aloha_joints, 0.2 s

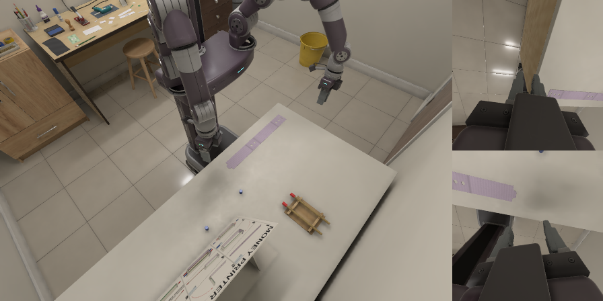R joints 22 11 28 118 -2 23 -43, 335 -300 139, 0 -1 -100, 38 -92 1, 64. L joints 13 37 23 87 16 34 -25, 487 253 93, 4 -15 -99, 2 -99 15, 21. Torso joints 699. Base. Camera 739 -571 863, -42 36 -83, 72 70 -6
[0.229, 0.640, 0.398, 1.517, 0.273, 0.600, -0.436, 0.22, 0.376, 0.194, 0.491, 2.060, -0.028, 0.395, -0.745, 0.68, 0.699, 0.000, 0.000, 0.000]

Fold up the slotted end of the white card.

[0.269, 0.589, 0.457, 1.574, 0.458, 0.581, -0.633, 0.22, 0.197, 0.204, 0.527, 2.080, 0.004, 0.333, -0.758, 0.68, 0.699, 0.000, 0.000, 0.000]
